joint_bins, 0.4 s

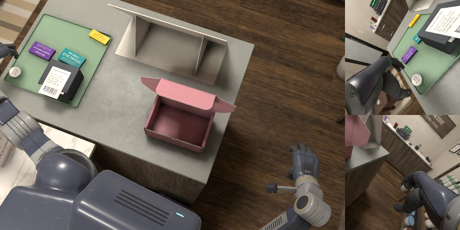R joints 55 15 -26 119 37 -88 -27, 455 -289 1032, 24 6 -97, 94 24 24, 60, tips 15 9 124, 21 84 125, 4 84 125, -12 85 122, -27 87 109. L joints 77 66 -5 28 41 -78 -89, 338 772 975, 3 21 -98, -99 13 0, 64, tips 15 -7 125, 24 -87 126, 6 -86 125, -10 -40 66, -21 -39 59. Torso joints 664. Base. Camera 80 -52 2096, 30 15 -94, 46 -89 0

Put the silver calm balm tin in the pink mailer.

128 128 128 128 128 128 128 160 128 128 128 128 128 128 128 128 128 128 128 128 128 128 128 126 126 130 111 129 143 116 171 128 128 128 128 128 128 128 128 128 128 128 128 128 128 128 128 128 128 128
